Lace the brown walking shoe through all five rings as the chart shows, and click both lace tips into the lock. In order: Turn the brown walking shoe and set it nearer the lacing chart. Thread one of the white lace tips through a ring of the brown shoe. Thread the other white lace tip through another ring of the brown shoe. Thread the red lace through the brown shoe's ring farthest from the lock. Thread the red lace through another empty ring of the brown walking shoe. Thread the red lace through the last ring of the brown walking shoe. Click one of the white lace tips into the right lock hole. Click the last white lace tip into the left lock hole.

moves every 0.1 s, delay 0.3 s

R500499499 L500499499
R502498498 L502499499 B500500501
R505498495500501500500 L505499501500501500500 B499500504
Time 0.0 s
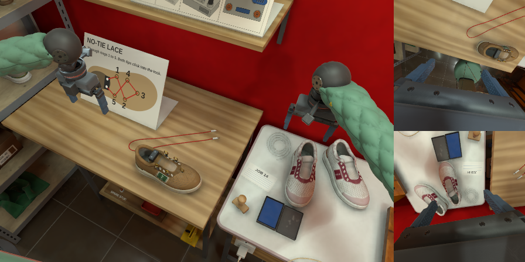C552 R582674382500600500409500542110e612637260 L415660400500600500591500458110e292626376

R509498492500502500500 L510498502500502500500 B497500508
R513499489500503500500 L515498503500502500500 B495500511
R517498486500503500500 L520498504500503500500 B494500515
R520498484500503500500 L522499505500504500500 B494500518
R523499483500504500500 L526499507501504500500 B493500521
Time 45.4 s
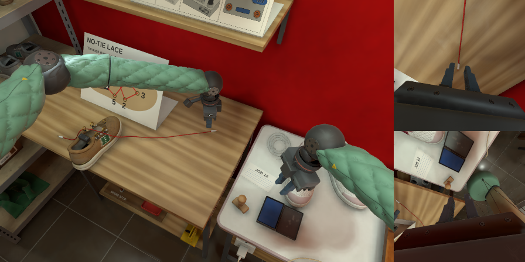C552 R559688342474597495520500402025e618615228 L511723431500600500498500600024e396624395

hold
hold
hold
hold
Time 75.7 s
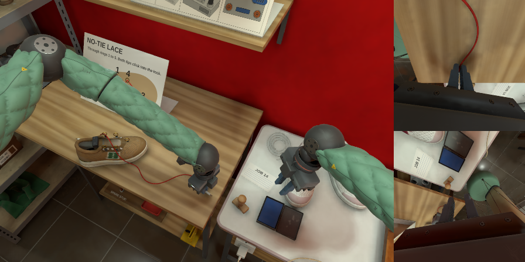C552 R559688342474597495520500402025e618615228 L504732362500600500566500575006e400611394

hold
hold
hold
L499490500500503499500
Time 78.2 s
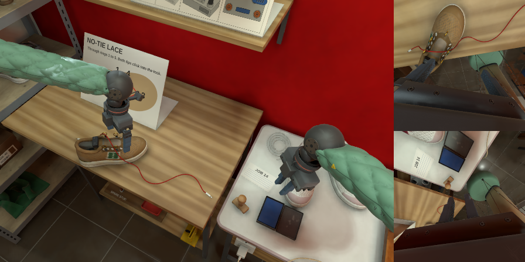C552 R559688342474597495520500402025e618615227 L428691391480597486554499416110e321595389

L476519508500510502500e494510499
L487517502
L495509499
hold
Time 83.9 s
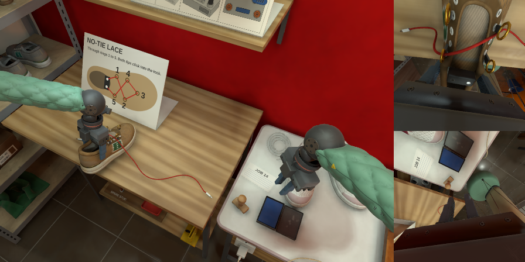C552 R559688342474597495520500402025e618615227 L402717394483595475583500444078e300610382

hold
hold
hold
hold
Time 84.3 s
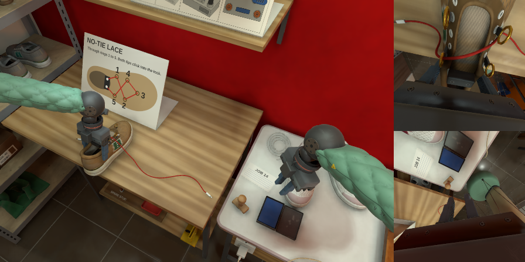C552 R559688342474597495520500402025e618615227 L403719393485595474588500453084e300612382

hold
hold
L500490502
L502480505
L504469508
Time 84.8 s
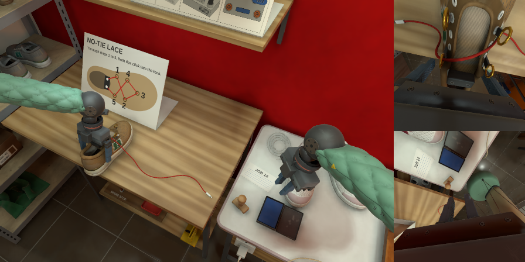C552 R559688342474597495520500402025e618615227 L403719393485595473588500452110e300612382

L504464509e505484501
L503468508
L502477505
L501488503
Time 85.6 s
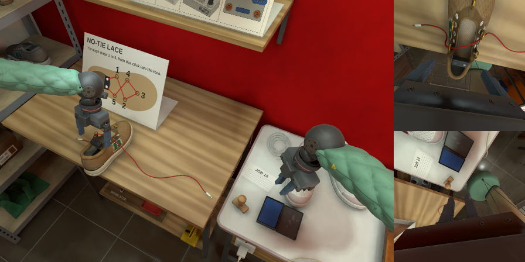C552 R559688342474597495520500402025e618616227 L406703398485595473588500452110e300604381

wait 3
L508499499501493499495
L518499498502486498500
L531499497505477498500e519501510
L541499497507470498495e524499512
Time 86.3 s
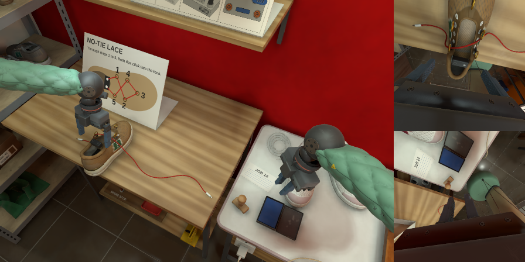C552 R559688342474597495520500402025e618616227 L406703398485595473588500452110e300604381

L552500494508464499500e533498516
L556502491508463499495e540500518
L558504484507469499500e546498519
L555507479505478500495e552501519
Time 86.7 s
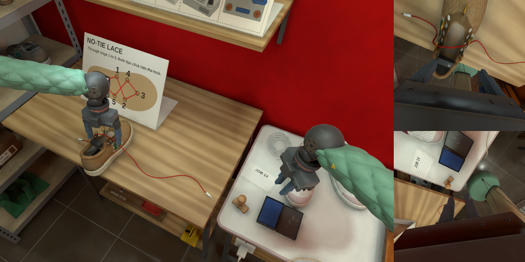C552 R559688342474597495520500402025e618616227 L418703398495597476598500480100e305604384

L555508475504482500500e556503518
L556508473504483500495e560504517
L554509472504484501500e562505515
L554509472504484501495e566504512
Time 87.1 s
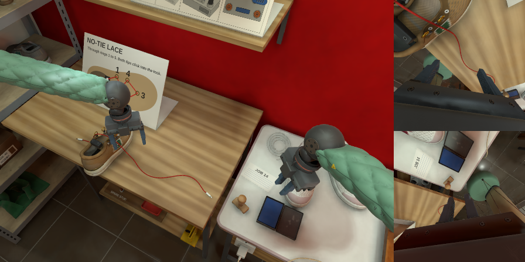C552 R559688342474597495520500402025e618616227 L441705392503599485597500524090e322602390

L553509473503484501500e564507509
L554508472503483501495e566508506
L553508473503483502500e567508503
L553509472503483502495e570509499
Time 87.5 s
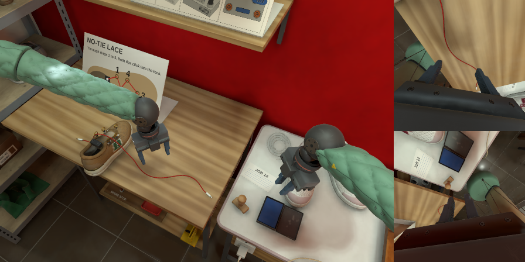C552 R559688342474597495520500402025e618615227 L464709381504600492589500546080e347602396

L552510473503483502500e568511496
L550514474503483502495e567514493
L537522480503488501500e553519493
L521530488502494500495e535527495
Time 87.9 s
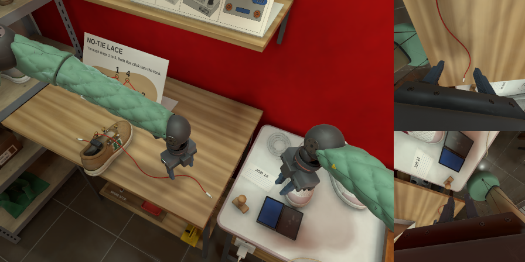C552 R559688342474597495520500402025e618615228 L487713370502600496575501566070e374604397

L508527496e517524498
L501520498500500499495e510519499
L498511500e506511499
L499502500500500500495e505507499
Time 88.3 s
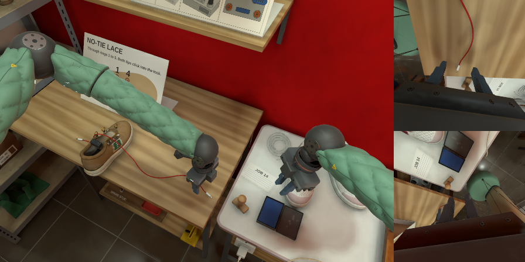C552 R559688342474597495520500402025e618615228 L503723362500600500562500578060e395610395

hold
L499497499500500500495
hold
L498499500500500500495
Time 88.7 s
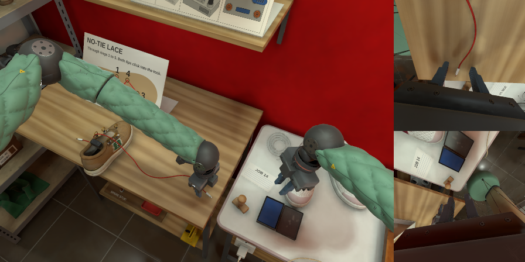C552 R559688342474597495520500402025e618616228 L504729362500600500562500578050e397614395

hold
L498499500500500500495
hold
L498498500500500500495
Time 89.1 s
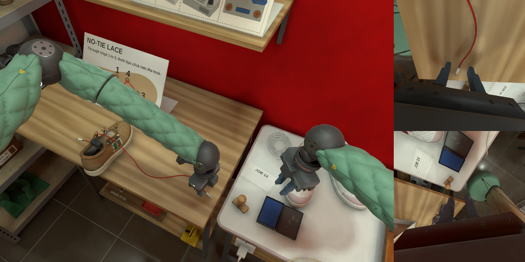C552 R559688342474597495520500402025e618615228 L504728362500600500562500578040e397614395

L499498499
L499498499500500499494
L499499499
hold
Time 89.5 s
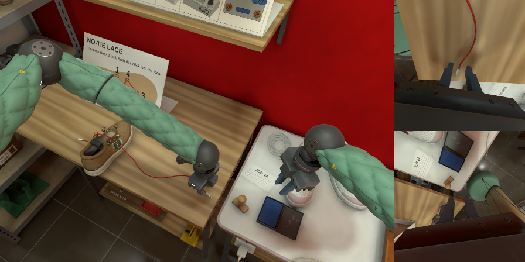C552 R559688342474597495520500402025e618615228 L504728362500600500562500578030e397614395

hold
hold
hold
hold
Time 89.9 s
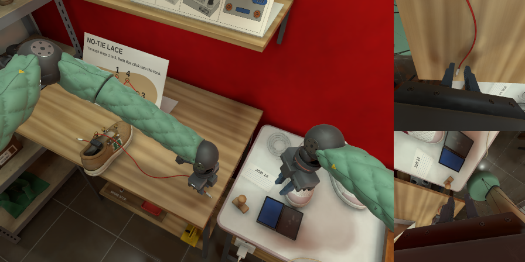C552 R559688342474597495520500402025e618615228 L504728362501600500562500578024e396614395

L500498499
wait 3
L500505498501503500500
L501512498501505500500
L501514498500505500500
L500511499
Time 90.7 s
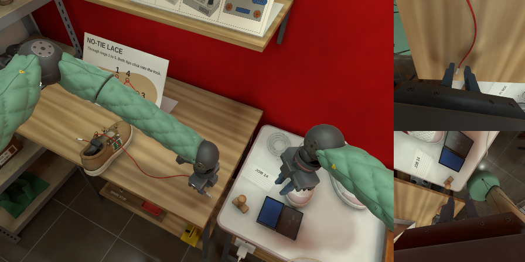C552 R559688342474597495520500402025e618615228 L504728362501600500562500578024e396614395

L499505499
L499501499
L499501499500500500497
hold
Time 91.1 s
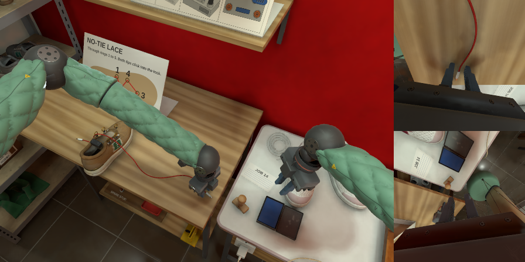C552 R559688342474597495520500402025e618615228 L504734361500600500566500575024e398618395

hold
L499501499500500500497
hold
L499501499500500499497
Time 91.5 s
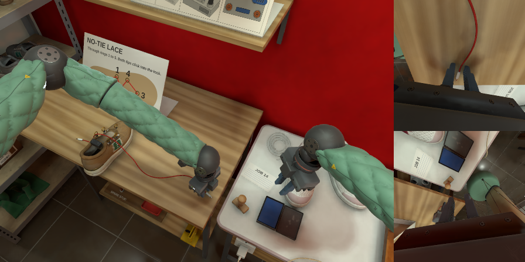C552 R559688342474597495520500402025e618615228 L504734361500600500567500575020e398618394

hold
L499501499500500500497
hold
L500501500500500500497
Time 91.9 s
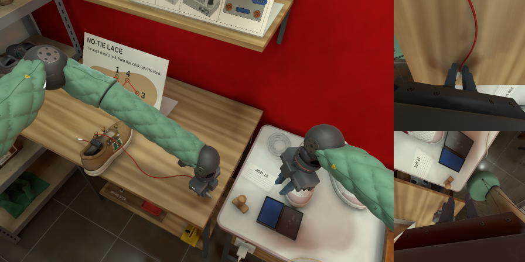C552 R559688342474597495520500402025e618615228 L504734361500600500567500575014e398618394

hold
L500501500500500499497
hold
hold
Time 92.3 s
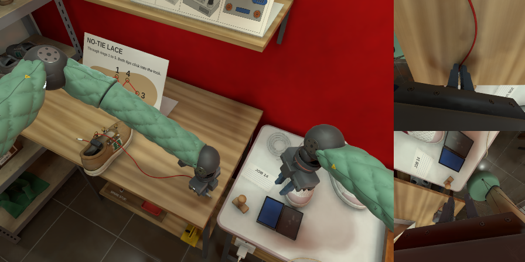C552 R559688342474597495520500402025e618615228 L504734361500600500567500575006e398618394

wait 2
L499492498500500500507e504496499
L500481498
L500465497
L499456495500499500500
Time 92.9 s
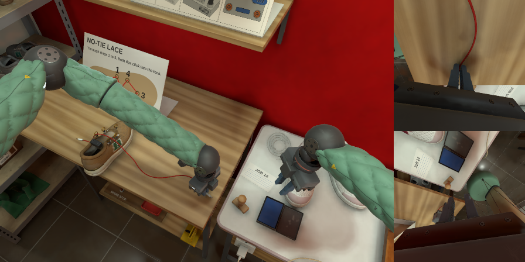C552 R559688342474597495520500402025e618615228 L504734361500600500567500575005e398618395

L499445494e497469498
L499439494
L498436496
L496437497500499500500e490469497
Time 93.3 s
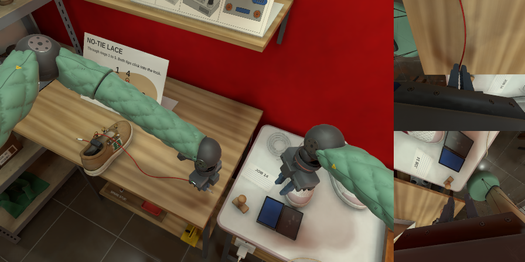C552 R559688342474597495520500402025e618615228 L505720360500600500566500575006e396611395

L492438500e488468496
L489437502500498500500e483468496
L486439505e480472496
L483439506500498500500e477474496
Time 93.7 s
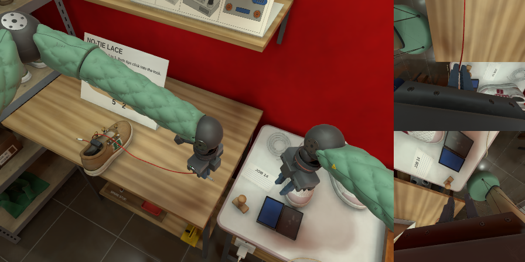C552 R559688342474597495520500402025e618615228 L504694359500600500565499576006e392595394

L481439507500498500500e476474495
L480440509500498500500e475475494
L479442510500498501500e475477494
L476442511500498501500e473478493
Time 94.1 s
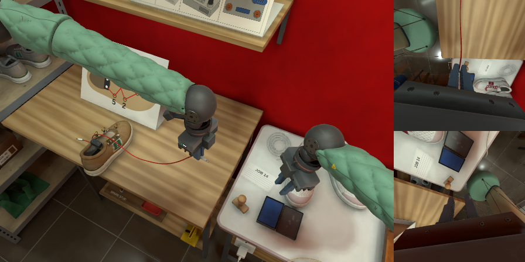C552 R559688342474597495520500402025e618615228 L498669361501600500563499577006e382581392

L473444513500498500500e470481493
L469446516500498500500e467483492
L466449518499498500500e466486492
L465452519499498501500
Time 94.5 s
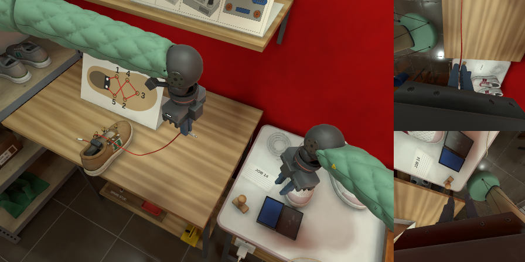C552 R559688342474597495520500402025e618615228 L490646365500600500561499579006e369569389

L462453521500498500500
L460457522
L458460524500498500500
L456462525e465496490
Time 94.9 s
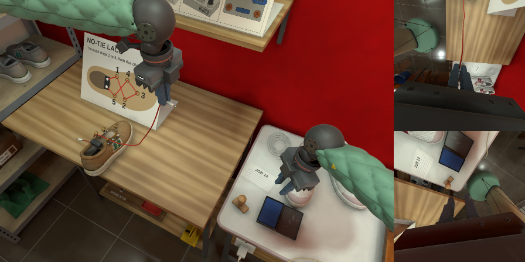C552 R559688342474597495520500402025e618615228 L476625373500600500559500581006e352561384

L454465526500498501500e465496489
L453468527e466500489
L453473528e467505491
L451475530500498500500e467507491
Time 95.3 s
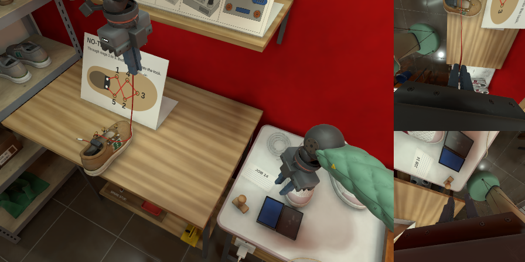C552 R559688342474597495520500402025e618615228 L459609384501600500557500582006e334559380

L449479531e468508491
L448483532501498501500e469510491
L449487532e472512492
L449490532500498500500e473513492
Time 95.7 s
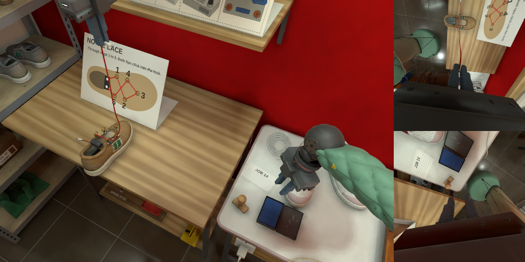C552 R559688342474597495520500402025e618615227 L440598396501600500555500583006e317559374

L448494533500498500500e474514492
L447496534e475515492
L448501533501499501500e478515493
L448504533500498501500e480516494
